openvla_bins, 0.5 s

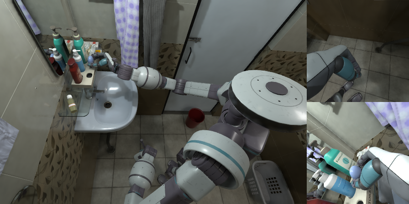R -397 -264 1060, -99 10 5, -4 -80 60, 44, tips 23 23 153, 30 86 154, 6 89 154. L -90 417 1353, 16 5 99, 74 -66 -9, 0, tips 20 -48 153, 25 -64 155, 9 -55 85. Base. Camera 2008, 11 -53 -84

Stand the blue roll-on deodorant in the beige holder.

129 126 126 128 127 129 62 127 128 128 128 128 128 128 128 128 128 128 128 128 128 128 0 128 128 128 128 128 128 128 128 128 128 128 128
